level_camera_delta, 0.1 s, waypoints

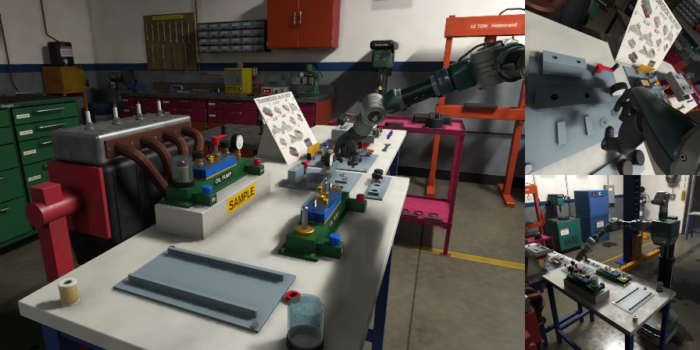R 276 331 1227, 1 100 0, -42 1 91, 19, tips 17 23 107, 17 71 108, 7 44 74, -10 40 66, -21 39 60. Base. Camera 392, 0 28 96, 100 1 0

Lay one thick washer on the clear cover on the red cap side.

R505515515501499500499t500499500i500500500m500500500r500501500l500500500 B500500500
